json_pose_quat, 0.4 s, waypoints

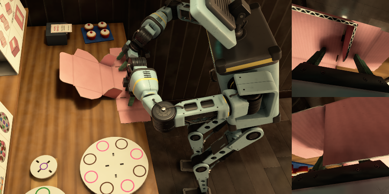R 554 -217 922, 57 8 -82, -15 99 -1, 75. L 505 15 916, 15 2 -99, -15 99 0, 89. Base. Camera 533 1065 2092, -7 -66 -74, -100 3 7
{"right": {"position": [0.554, -0.217, 0.922], "rotation": [0.302, -0.072, 0.950, 0.019], "gripper": 0.075}, "left": {"position": [0.505, 0.015, 0.916], "rotation": [0.077, -0.073, 0.994, 0.005], "gripper": 0.089}, "base": [0.000, 0.000, 0.000]}

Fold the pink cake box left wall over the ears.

{"right": {"position": [0.562, -0.217, 0.910], "rotation": [0.303, -0.071, 0.950, 0.017]}, "left": {"position": [0.505, 0.015, 0.905], "rotation": [0.071, -0.074, 0.995, 0.003]}}
